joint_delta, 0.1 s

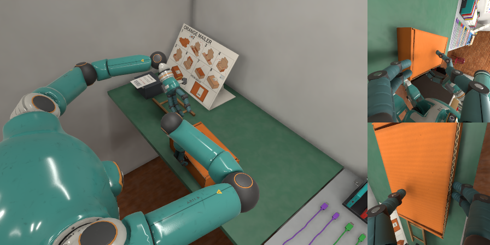R joints 98 33 -76 106 -123 89 95, 495 21 77, 44 0 -90, -90 0 -44, 94, tips 0 -56 146, 12 55 146, -12 56 146. L joints 69 64 -39 85 -59 72 -61, 545 160 157, 0 -79 -62, 4 -62 78, 69, tips 0 43 145, 12 -43 146, -12 -42 147. Torso joints 435. Base. Camera 84 -443 840, 43 57 -70, 81 -59 2

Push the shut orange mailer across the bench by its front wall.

R499499499500499500501500t500500500i500501500m500500500 L500500500500500500500499t500500500m500500500 B500500500
